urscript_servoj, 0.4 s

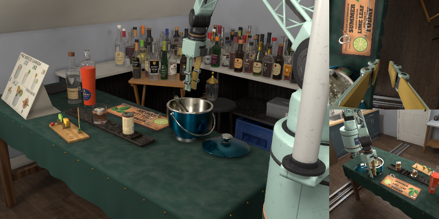R joints 30 55 83 5 36 -34, 852 -449 942, 11 0 -99, 1 -100 0, 32. Torso joints 236. Base. Camera -292 931 1470, 65 -68 -35, -72 -70 1
servoj([0.5184, 0.9604, 1.4550, 0.0876, 0.6311, -0.5937])
rq_move(208)
set_torso([0.236])
set_base([0.000, 0.000, 0.0000])

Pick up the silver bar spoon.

servoj([0.4409, 1.0486, 1.3456, 0.1429, 0.5891, -0.5689])
rq_move(212)
set_base([0.000, 0.000, -0.0001])
